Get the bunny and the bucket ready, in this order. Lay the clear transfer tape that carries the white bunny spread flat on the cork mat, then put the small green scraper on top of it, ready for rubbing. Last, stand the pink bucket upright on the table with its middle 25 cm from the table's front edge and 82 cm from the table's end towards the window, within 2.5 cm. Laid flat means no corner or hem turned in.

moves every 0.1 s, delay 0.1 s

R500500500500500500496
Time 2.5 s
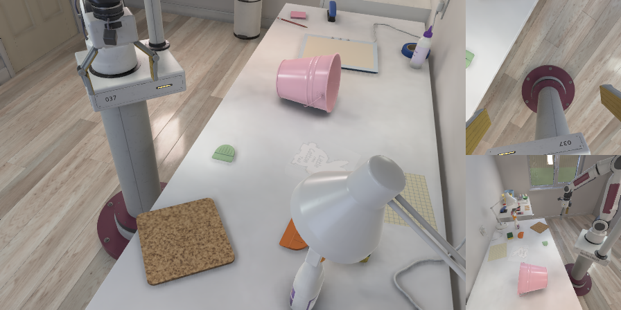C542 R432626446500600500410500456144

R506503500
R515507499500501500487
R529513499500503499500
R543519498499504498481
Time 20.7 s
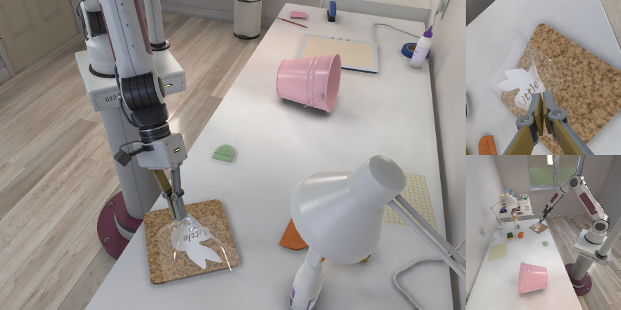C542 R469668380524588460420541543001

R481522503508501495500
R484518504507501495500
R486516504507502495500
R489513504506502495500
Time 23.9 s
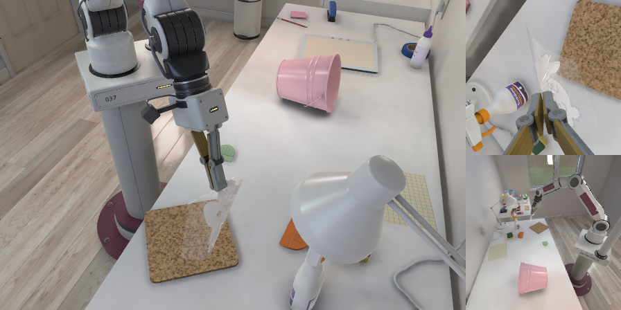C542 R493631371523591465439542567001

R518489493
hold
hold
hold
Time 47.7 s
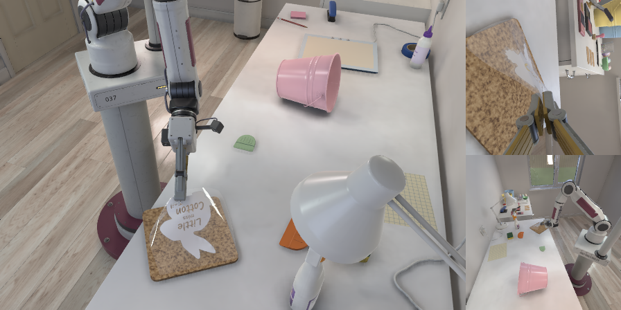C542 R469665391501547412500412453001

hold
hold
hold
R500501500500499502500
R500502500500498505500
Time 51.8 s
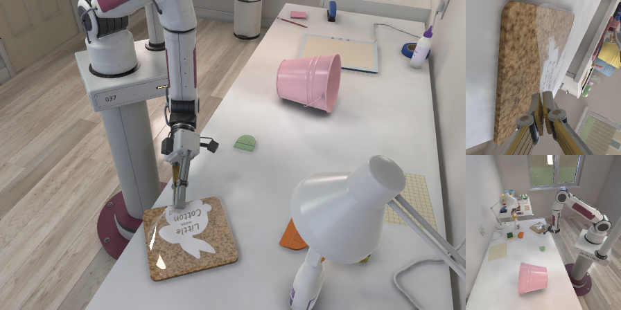C542 R467677396501541409552422465001

R500502500500502496500
hold
hold
R499500500
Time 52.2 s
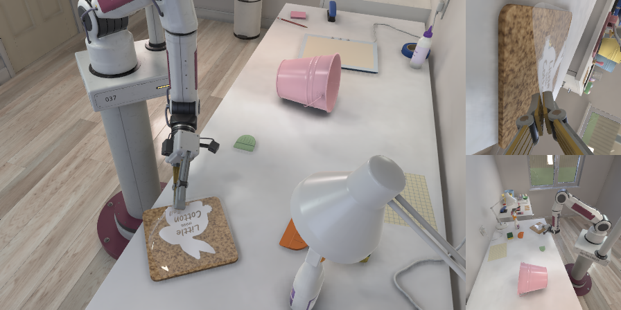C542 R467678396501541409547419465001

hold
hold
hold
hold
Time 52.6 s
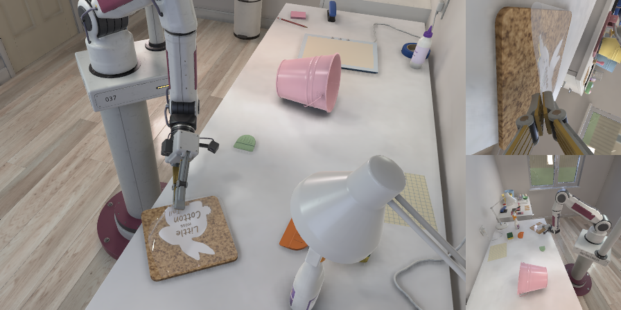C542 R467678396501541409547419464001

R500500500500500500514
hold
hold
hold
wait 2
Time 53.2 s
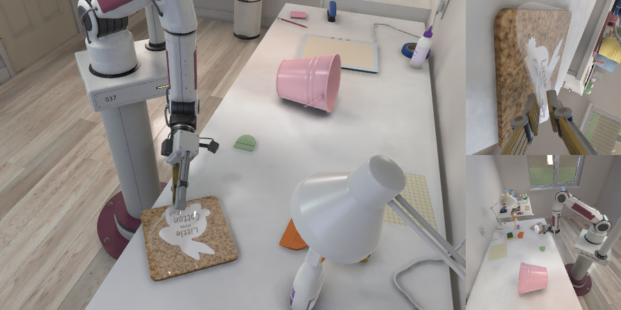C542 R467678396501541409547419464016

R500500501
R500500507
R500500515
R500499522
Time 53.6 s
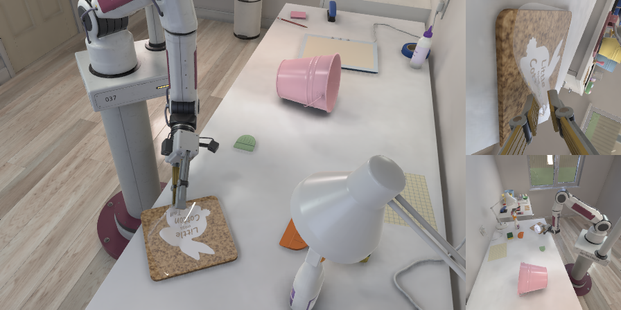C542 R467678397501541409547419464016

R500498525
R500494523503501497500
R500489519505503495500
R500483513508505492500
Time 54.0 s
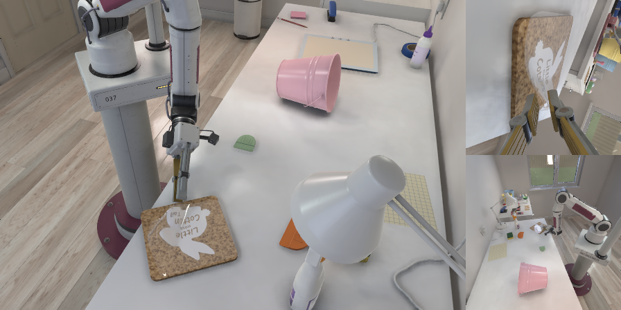C542 R467677404501542409546419463016

R500480508511506490500
R500477505512506489500
R500476503512506489500
R500476503512506489500
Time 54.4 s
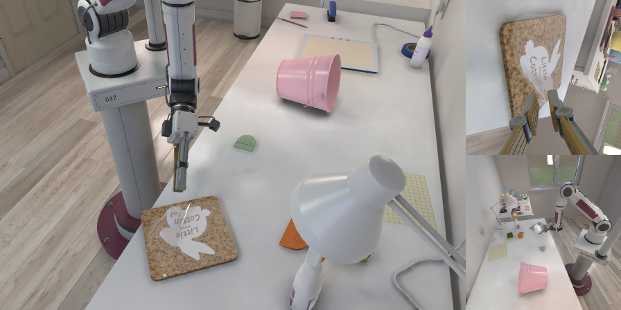C542 R467671406501551414535419452016

R500477503512506489500
R500480503511505490500
R500483502509504492500
hold
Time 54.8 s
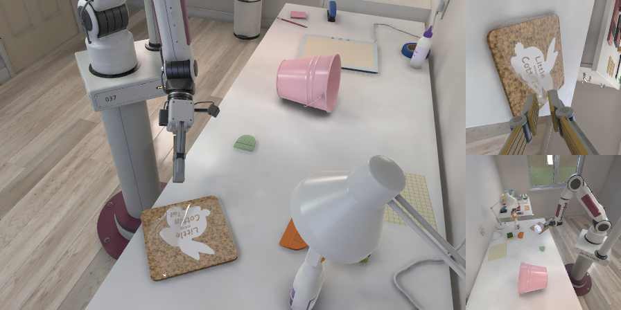C542 R467664407502561421523423441016

R501494501503501497500
hold
R500499500
hold
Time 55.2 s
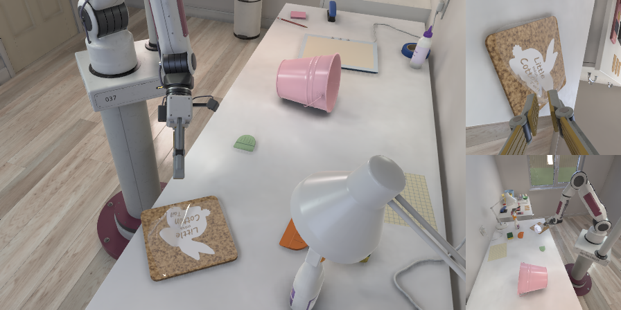C542 R467662408503564423519424438016

hold
R499502498502502496504
R498503496505504492511
R498504493509507485500
R499504490512509479517
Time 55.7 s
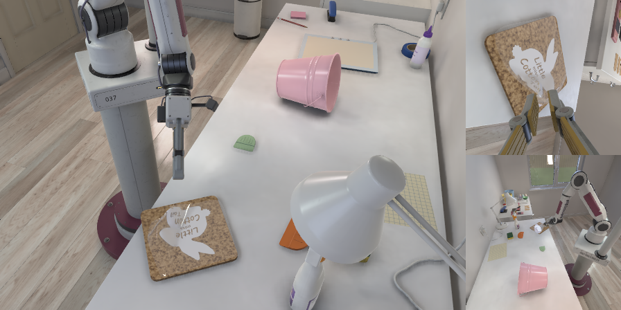C542 R467663407504565425516425436021

R503504489515511475500
R506504489517511473512
R505504489519513475500
R500505489520515478500
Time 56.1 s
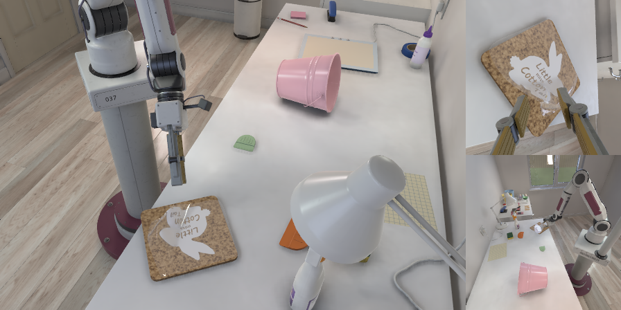C542 R468664404513574434492434425050

R496505489522518480516
R493506487524521482500
R493506485526524484514
R498506484528526486500
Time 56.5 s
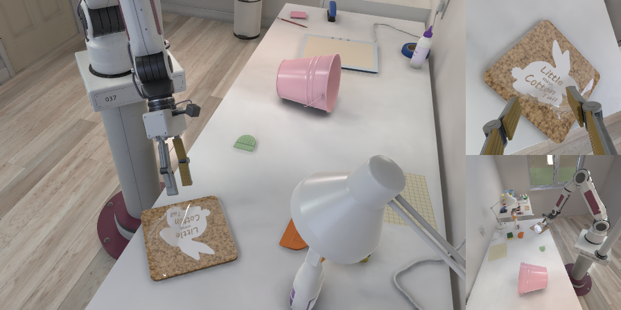C542 R467666401521583449465457417066

R503506485528526488500
R505506487525525492500
R502505488521524496500
R498506488518523500500
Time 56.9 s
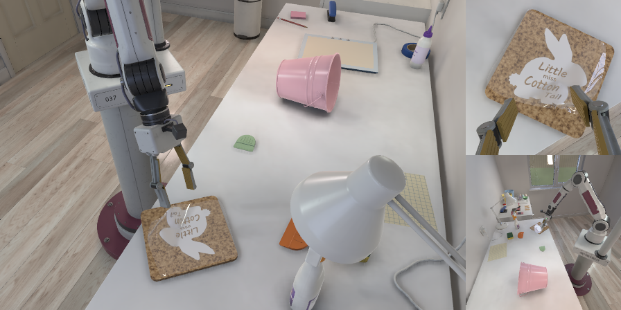C542 R467668396521593469439488422078

R493506487517526503500
R489507486516529507500
R489506488515530508500
R491505491514529508500
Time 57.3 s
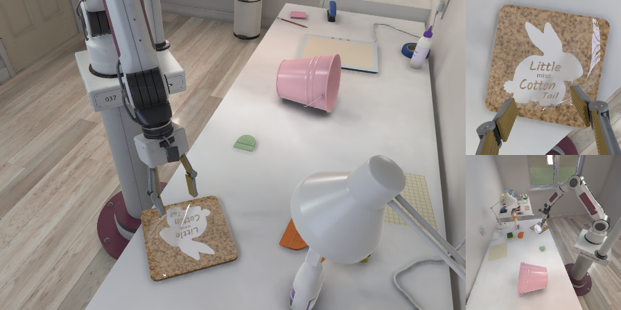C542 R466669392513598483420500440078

R493503495511525506500
R495502498508520505500
R497501500505513503500
hold
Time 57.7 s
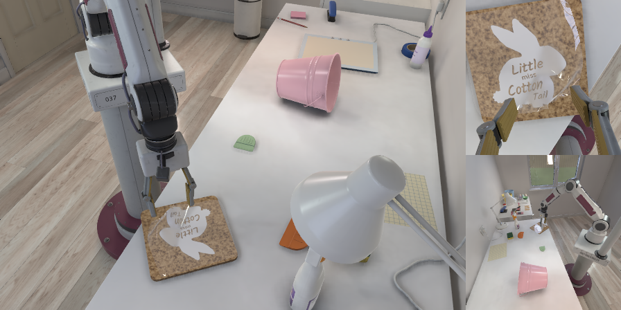C542 R464671390503600494406500465078

hold
R500500501501501500500
hold
hold
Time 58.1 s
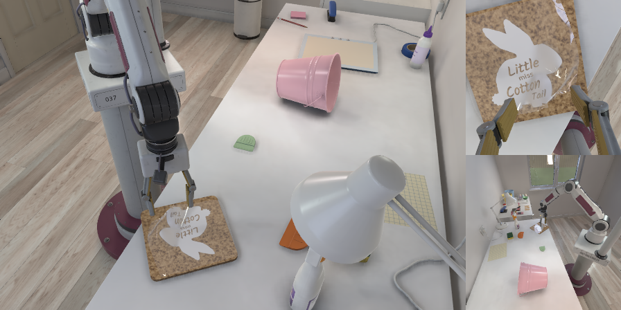C542 R464671390501600496404500471078

R500509500
R500518500
R500525500
R500527500
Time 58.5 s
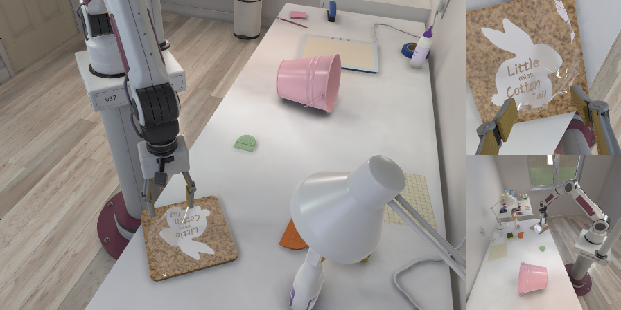C542 R464673390501600497404500471078

R500525500
R500520500
R500513500
hold
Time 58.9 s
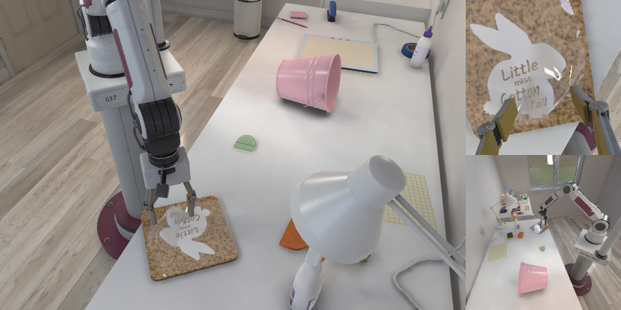C542 R464680390501600497404500471078

R500503500
hold
hold
hold
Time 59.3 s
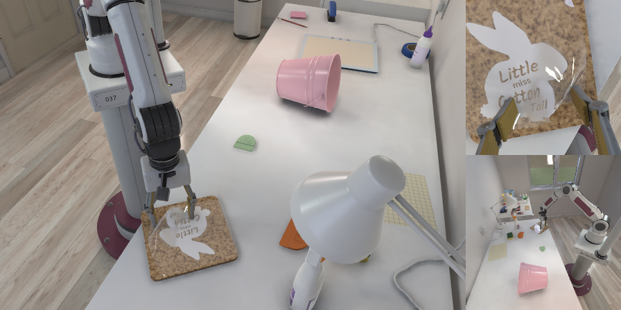C542 R464682390501600497404500471078

hold
R500501500
R500503500
R500504500
R500505500
R500505500
R500506500500500500505
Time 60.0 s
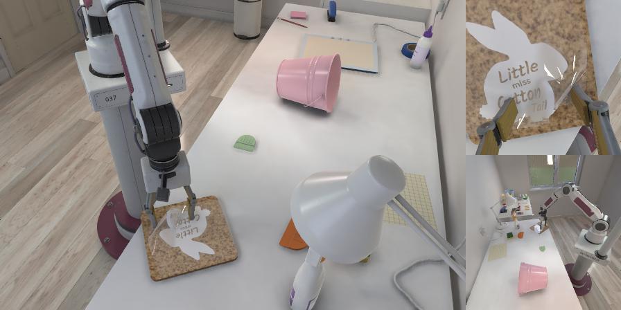C542 R464683390501600497404500471078

R499505499
R498505499500500500511
R497504498
R496504498499500500518
R496504498
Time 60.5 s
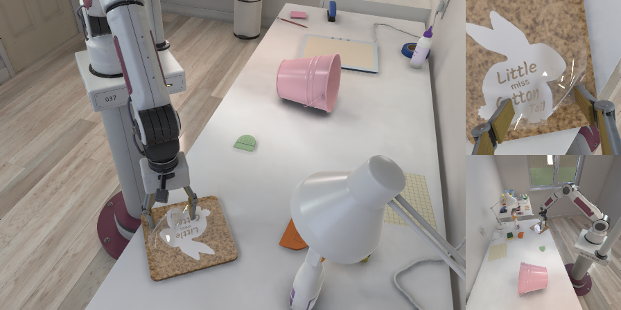C542 R463683389501600497404500471096

R496504498499500500508
R496504498
R497504498
hold
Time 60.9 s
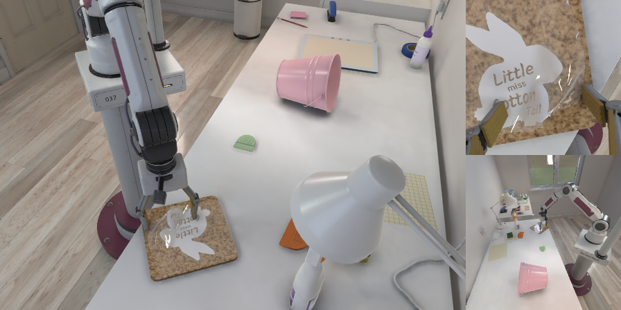C542 R462684389502600496404501471105

R498503499
R498503499500501501497
R498503500500500501496
R499503500500500501509
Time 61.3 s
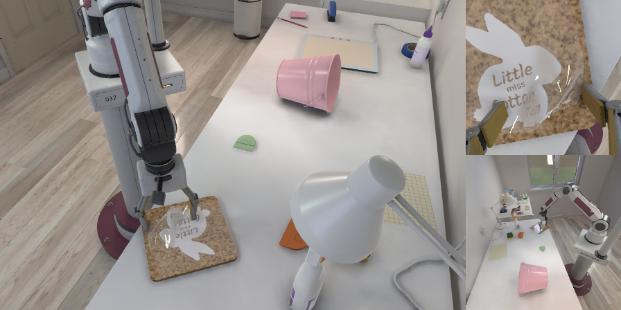C542 R462684389502600496404501471105

hold
R499504500
hold
hold
